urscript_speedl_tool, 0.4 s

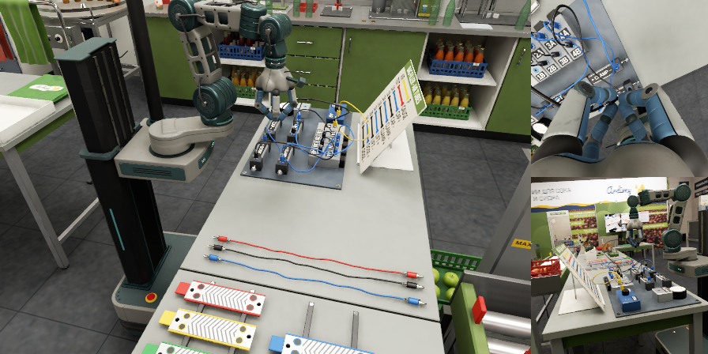R 26 524 1047, 0 100 -1, -100 0 -3, 10, tips 0 -19 156, 10 0 152, 0 10 152, -18 0 155. Base. Camera 1584, 0 59 81, 100 1 0

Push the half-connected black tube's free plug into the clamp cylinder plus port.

speedl(in_tool([-0.077, -0.035, 0.008, 0.30, -0.31, -0.10]), a=5)
rq_move(255)
set_thumb([0.000, 0.000, 0.000])
set_index([0.000, 0.000, 0.000])
set_middle([0.000, 0.000, 0.000])
set_ring([0.000, 0.000, 0.000])
set_base([0.000, 0.000, 0.000])
